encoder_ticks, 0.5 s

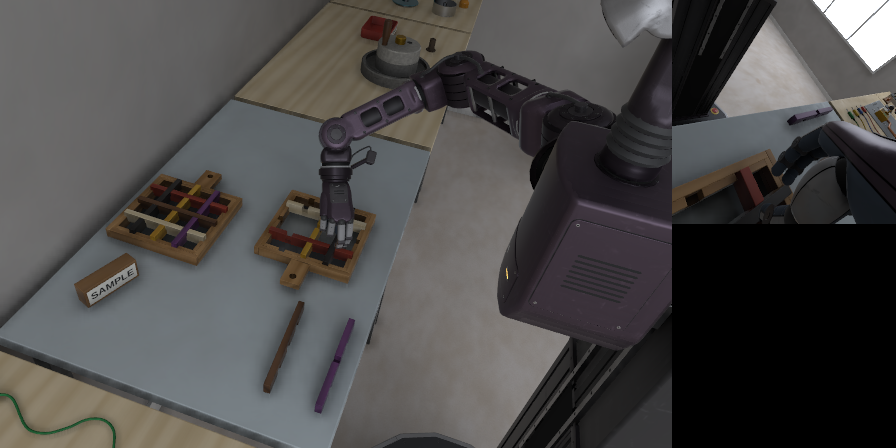R joints 73 58 -101 92 121 -64 -98, 400 -209 919, 1 1 -100, -45 89 0, 25, tips 13 20 104, 20 58 105, 5 58 105, -8 33 55, -18 33 50. Torso joints 761. Base. Camera 244 556 1653, 16 -73 -67, -95 -30 10
2880,2706,899,3093,3421,1321,932,25,13,20,104,20,58,105,5,58,105,-8,33,55,-18,33,50,761,0,0,2048

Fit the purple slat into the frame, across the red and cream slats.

2927,2435,828,3162,3355,1245,894,25,13,20,104,20,58,105,5,58,106,-8,34,55,-17,32,50,760,0,0,2048
